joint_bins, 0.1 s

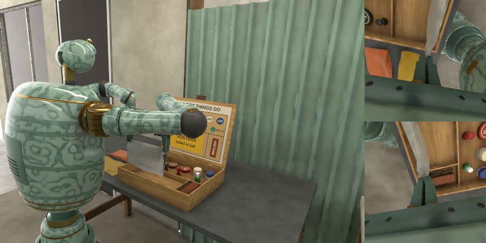R joints 104 67 -90 133 133 -113 9, 359 -264 225, 1 0 -100, 100 8 1, 3. L joints 106 8 -92 112 130 -105 52, 337 -31 223, 1 0 -100, -100 -8 -1, 3. Torso joints 321. Base. Camera -371 -969 599, 74 63 -23, 65 -76 4

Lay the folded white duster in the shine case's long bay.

124 129 127 129 122 131 126 11 125 126 126 129 124 130 130 0 128 128 128 128
